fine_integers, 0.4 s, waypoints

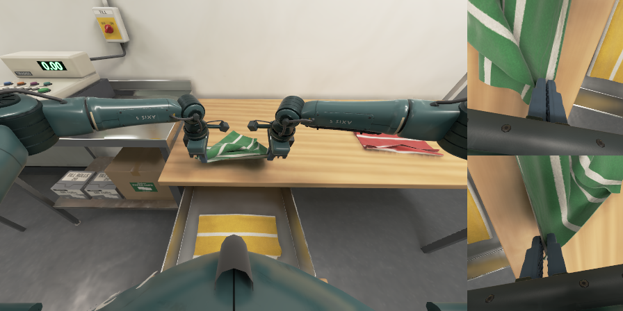R 536 -131 888, 26 5 -96, 96 -1 26, 8. L 532 107 877, 13 -3 -99, -99 2 -13, 2. Base. Head 0 43. Camera 112 0 1286, 73 0 -68, 0 -100 0
53609,-13110,88820,21064,20934,3312,774,53195,10695,87704,-21518,21893,-1711,174,0,0,0,14,7520

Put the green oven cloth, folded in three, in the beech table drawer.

55625,-12900,102627,20513,20362,3983,579,55602,10591,103167,-20429,20710,-3902,0,-2,-20,-2,19,7519
